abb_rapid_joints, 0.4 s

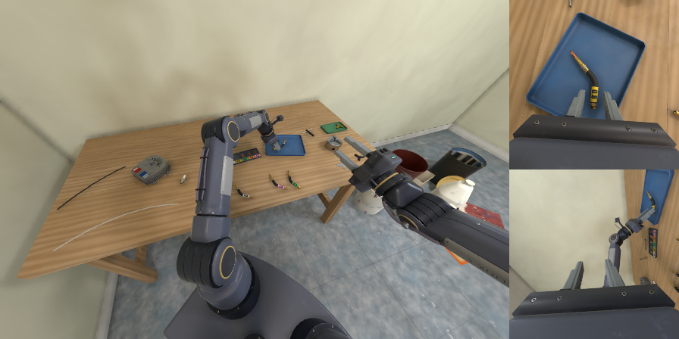R joints 20 22 43 117 112 35 -53, 482 38 332, 48 88 4, -16 13 -98, 40. L joints 21 56 6 51 0 50 -57, 699 349 31, 40 -27 -88, -56 -83 0, 34. Torso joints 445. Camera 38 45 656, 54 37 -76, 56 -83 0
T_ROB_R: MoveAbsJ [20.2,21.8,42.5,117.0,111.6,34.8,-53.1], vmax, fine, tool0;
T_ROB_R: g_MoveTo 39.7;
T_ROB_L: MoveAbsJ [21.0,55.7,5.8,51.2,0.1,49.9,-57.4], vmax, fine, tool0;
T_ROB_L: g_MoveTo 33.8;
Set_torso [445.3];

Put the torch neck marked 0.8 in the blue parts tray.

T_ROB_L: MoveAbsJ [21.2,48.4,6.0,53.8,0.2,54.6,-56.9], vmax, fine, tool0;
